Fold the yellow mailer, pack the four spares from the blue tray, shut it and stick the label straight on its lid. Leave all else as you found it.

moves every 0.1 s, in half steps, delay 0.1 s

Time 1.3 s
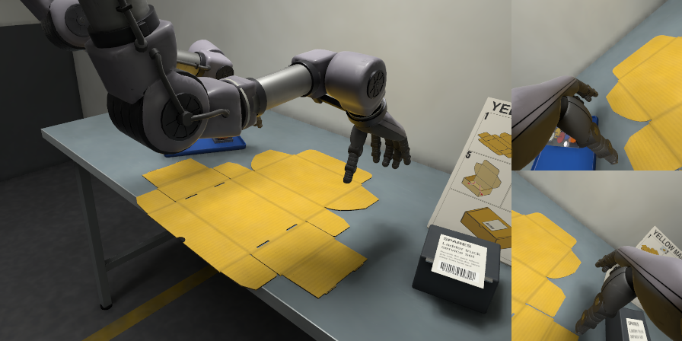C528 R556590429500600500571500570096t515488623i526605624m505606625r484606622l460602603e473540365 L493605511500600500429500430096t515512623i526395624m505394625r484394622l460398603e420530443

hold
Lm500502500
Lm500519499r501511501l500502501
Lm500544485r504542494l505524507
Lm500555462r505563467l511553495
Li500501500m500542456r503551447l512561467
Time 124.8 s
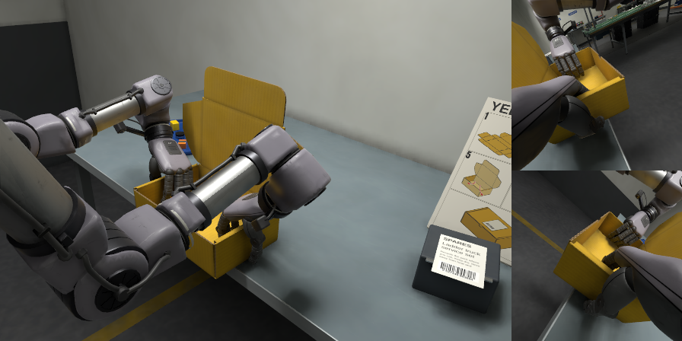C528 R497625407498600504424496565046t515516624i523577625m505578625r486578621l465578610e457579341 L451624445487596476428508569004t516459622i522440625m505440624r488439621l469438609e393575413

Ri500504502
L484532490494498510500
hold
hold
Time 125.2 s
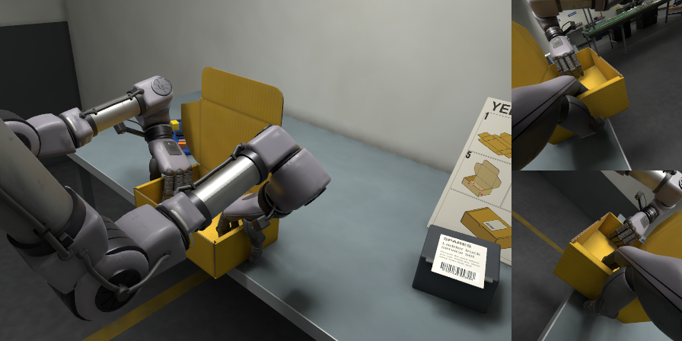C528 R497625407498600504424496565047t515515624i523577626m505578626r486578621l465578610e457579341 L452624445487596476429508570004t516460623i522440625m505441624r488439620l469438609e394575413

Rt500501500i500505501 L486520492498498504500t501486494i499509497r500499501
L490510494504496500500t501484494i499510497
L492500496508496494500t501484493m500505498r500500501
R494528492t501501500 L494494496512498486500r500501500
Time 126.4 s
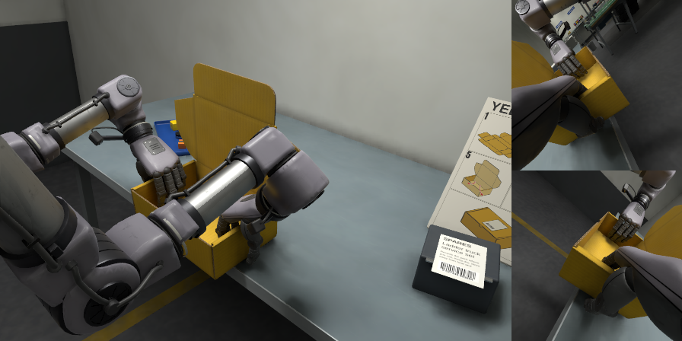C528 R496623404499600507427494568033t515522625i523570626m505571625r487572621l466573610e456582334 L450622445511599499428508569004t516460623i522441625m505440625r488439621l469437609e383582401

R502498486508504502500t500504500i500495500m500495500r500495500l501496500
Rt500503500m500497500r500496500l501495500
Rt500504499i500495499m500498500
Rt501511497i499492498m500496499r501492500l502491499 Lt503483493i499511496r500500501
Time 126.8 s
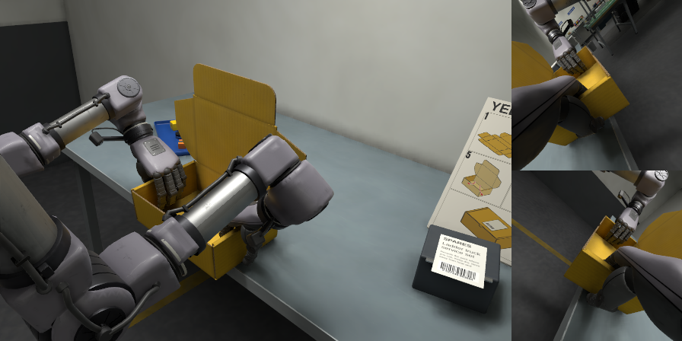C528 R497622401498599512429490570019t515529625i522564626m505564626r488565622l468566610e456583330 L451622445511599499428509569004t516460623i522441625m505440625r488439621l469437609e383582401

Rt501517494i499489497m500495498
Rt502517493i499489496m500495497l500497499
R502502498t501514494i499489496m500495498r500496498l500498500 Lr500503499
Rt501513495r500495498
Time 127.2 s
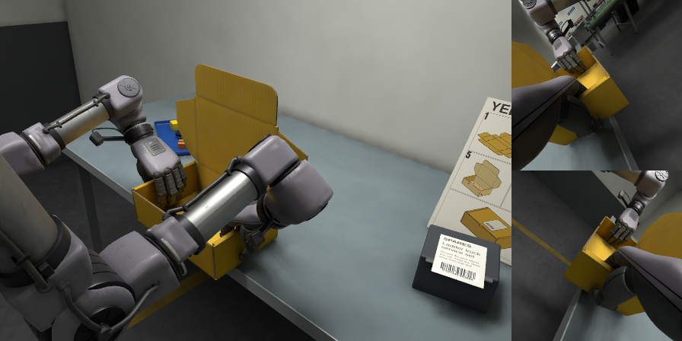C528 R496622401498599512429490569005t516539622i521558624m505560624r488560622l469561609e456583331 L451622445511599499428509569004t516459623i522441625m505440625r488439622l469437609e383582401

hold
Rr500496499l500497499
Rt502514495m500496499l500497499
Ri499489496
R502500500 L498500502
R502496500498500502500 L498498502498500502500
R502492504496500504500 L500494504496500502500
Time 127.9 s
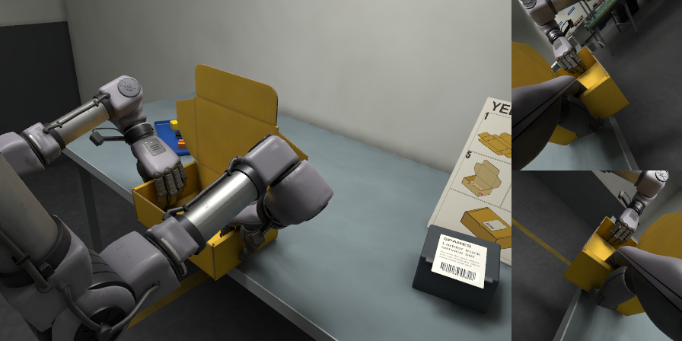C528 R496622401497599512429490569005t516539622i521558625m505559624r488560622l469561609e456583331 L451622445511599499428509569004t516459623i522441625m505440625r488439622l469437609e383582401

R510490512494500502500t502515494i499488496m500495498l500499500 L506492512494500502500
R516490520494502502500 L514494522496500504500
R528492532496502502500 L526496534496500502500
R538496540 L536498542
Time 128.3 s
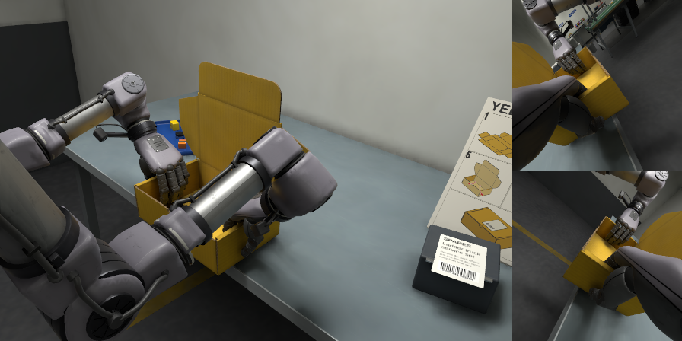C528 R498620405495600508429491570004t516539622i521558625m505559624r488559622l469561609e461580336 L453621448508600495428509569004t516459623i522441625m505440625r488439621l469437609e387580407

R540498544 L538498546500500500500
R538500544 L538500548
R538502542 L538502546
R538504542500502500500 L536504546
